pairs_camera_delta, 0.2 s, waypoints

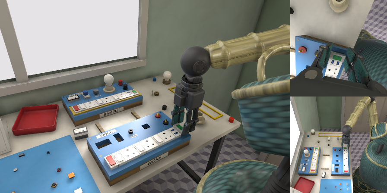R 133 95 695, -5 85 52, 56 45 -69, 43. Camera 509, 5 -85 -52

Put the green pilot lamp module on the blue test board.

position x=-1 y=+14 z=+8 grip=-9
